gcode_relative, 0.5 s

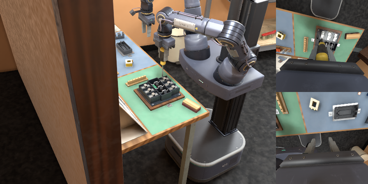R 340 -290 1028, 0 0 -100, 0 -100 0, 45. L 418 17 1061, 0 0 -100, -13 99 0, 29. Base. Camera 1146 1092 1915, -36 -67 -64, -88 48 0

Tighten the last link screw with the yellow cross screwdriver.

T1 G91 G1 X-0.3 Y-0.1 Z0.1
T2 G91 G1 X0.5 Y1.1 Z1.8 A0.2 B-0.1 C53.5 S0.3
